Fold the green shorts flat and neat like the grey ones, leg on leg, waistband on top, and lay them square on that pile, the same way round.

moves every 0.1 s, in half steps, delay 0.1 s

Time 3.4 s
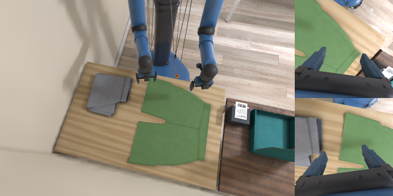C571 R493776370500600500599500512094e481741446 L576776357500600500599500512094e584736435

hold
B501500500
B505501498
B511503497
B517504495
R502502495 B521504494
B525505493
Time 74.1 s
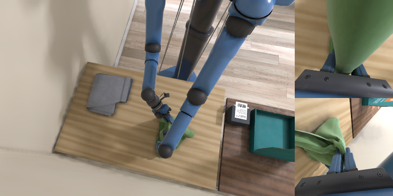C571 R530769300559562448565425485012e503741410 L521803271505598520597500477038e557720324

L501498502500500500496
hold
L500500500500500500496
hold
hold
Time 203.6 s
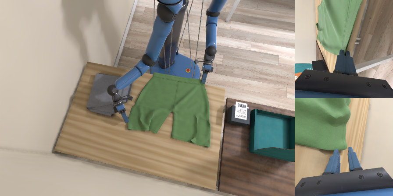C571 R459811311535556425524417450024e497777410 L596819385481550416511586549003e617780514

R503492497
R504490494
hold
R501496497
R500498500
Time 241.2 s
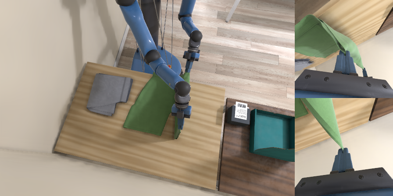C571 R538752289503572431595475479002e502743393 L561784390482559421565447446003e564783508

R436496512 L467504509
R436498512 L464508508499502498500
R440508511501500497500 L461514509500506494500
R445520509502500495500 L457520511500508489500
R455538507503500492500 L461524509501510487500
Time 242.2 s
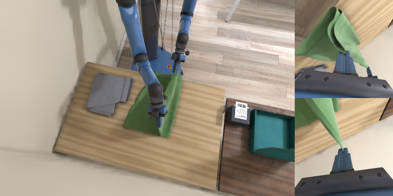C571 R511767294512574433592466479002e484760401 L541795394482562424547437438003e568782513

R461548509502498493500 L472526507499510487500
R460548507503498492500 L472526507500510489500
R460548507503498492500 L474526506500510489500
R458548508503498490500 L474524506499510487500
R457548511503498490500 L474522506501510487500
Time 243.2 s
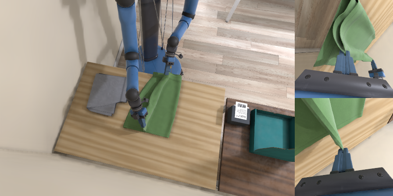C571 R487793299527573437586452481002e468771413 L527808397483566427517429431003e571782511

R454542509503498490500 L476516505501512487500
R452540510503498490500 L476516505501512487500
R452538510501498491500 L476516505499510487500
R452536510502498493500 L475514508500510489500
R455532511503498492500 L477512507501510491500
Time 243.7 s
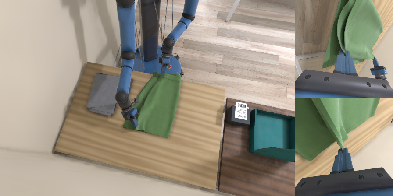C571 R474805302534571439582445481002e462773416 L520813399484569429501429430003e571783508

R461528509503498492500 L481510505501508491500
R468520506502498495500 L484508504502508493500
R476512505501498497500 L488504503502506493500
R488504503
R496500501 L498500501
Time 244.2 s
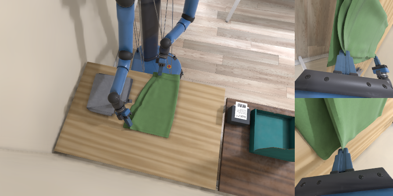C571 R465811304539571441579441482002e457773417 L516815400484571431491429430003e570783506

hold
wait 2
R496502501499500498500 L498500501500502500500
R492504501 L494500502
R488504503 L493502503499502498500
R486506503 L493502503
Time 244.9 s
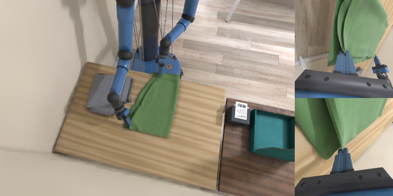C571 R464811304539571441579441482002e457773417 L515815400484571431491429430003e570783506

R485508506501498497500 L490502502499502498500
R483510507 L488504503499502498500
R481508505 L488504503499502496500
R481510505501500497500 L489502504497504497500
R481510505 L489502504
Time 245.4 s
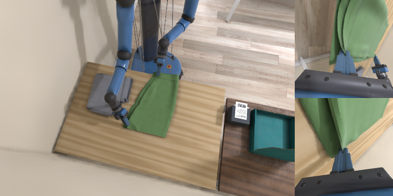C571 R460813305541570442578440482002e455773417 L513816401484570431488429431003e570783505

R483508505 L491504504499502498500
R485508506499500498500 L491504504499502498500
R485508506 L491504504499502498500
R488506503 L493502503499502498500
R492502501
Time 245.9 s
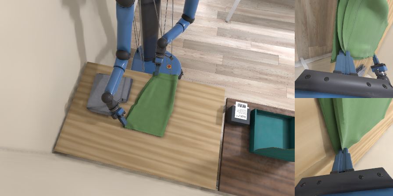C571 R456816307542570442577439482002e453773418 L510817402484570430485428432003e570783504

R494500502 L498500501
hold
R500500500
hold
hold
R499500503 L496500501
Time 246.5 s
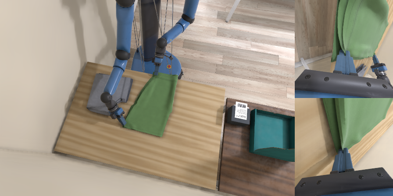C571 R454817307542570442577439482002e452773418 L509817402484570430485428432003e570783504

L495500504
R498500505 L496500506
R498500505500500500516 L498500505500500500515
L498500501
R500498500 L497496497
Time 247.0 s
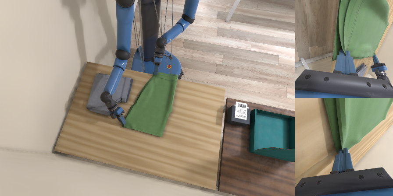C571 R454817308542570442577439482002e452773419 L508817403484569430485428432003e570783504

R502496499 L498494494
R502494499 L498492494
R490492506
R473486513
R466470522
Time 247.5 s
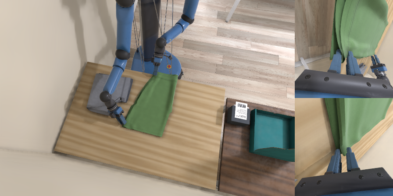C571 R452815309542570442577439482018e452773419 L508816402484570430485428432018e569783503

R466454533500498500507
R474440538
R483434539497498503511
R493450533492490514500
R502468523487484522512
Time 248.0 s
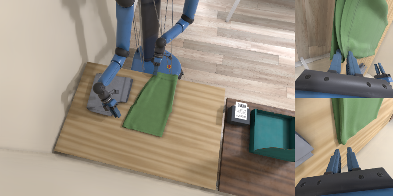C571 R445801318541570441579440485028e451775424 L508816402484570430485428432018e569783503

R511478522486482525500
R516478524484480526503
R519476527484480526500
R521476531484482526503
R525478531484482526500
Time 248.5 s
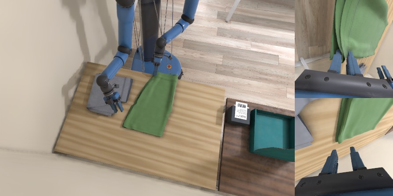C571 R449794325535570438592461507038e454778431 L508816402484570430485428432018e569783503

R528480532484482526503
R527482530484482526500
R529484530484480526503
R528488528484480526500
R529492525484482526500
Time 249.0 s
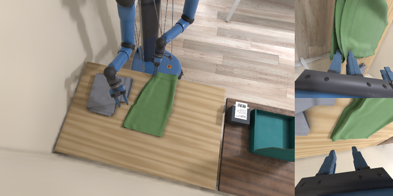C571 R456789333529569433595488529044e459782442 L508816402484570430485428432018e569783503

R528496523486480525500
R525498520488478524505
R525502520490476523500
R529502519490476523500
R529504519491476525500
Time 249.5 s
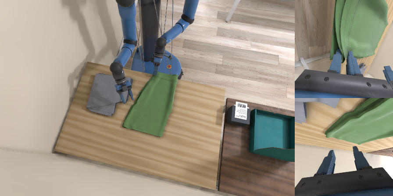C571 R464789340527567431587514548049e463783451 L508816402484570430485428432018e569783503

R531504518491476525504
R531508518490476523500
R533508517490476523500
R533508517492478523500
R532510515492478523504
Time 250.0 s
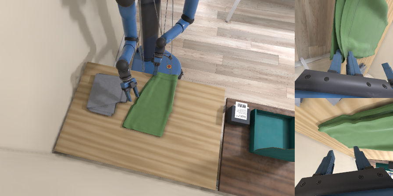C571 R473791344527567431568538563053e464783457 L508816402484570430485428432018e569783503

R536514516491476525500
R538514515491476525500
R534514515491478521500
R529514512492482518503
R523510508495486515500
